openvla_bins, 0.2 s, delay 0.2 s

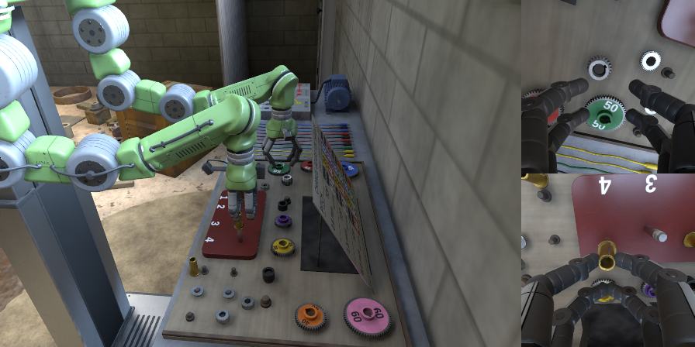R -38 96 866, 4 85 53, 12 -53 84, 12, tips 18 -15 146, 18 13 146, -18 4 146, -18 -6 146. L 67 -41 1138, 3 85 53, -99 11 -11, 41, tips 18 29 146, 18 -28 147, -18 -28 147, -18 28 147. Base. Camera 656, -4 -85 -53

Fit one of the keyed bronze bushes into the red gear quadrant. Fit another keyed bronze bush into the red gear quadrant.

128 140 135 128 128 128 0 128 127 128 128 130 129 128 130 129 128 126 129 128 128 128 128 128 128 85 128 128 128 128 128 128 128 128 128 128 128 128 128 128 128
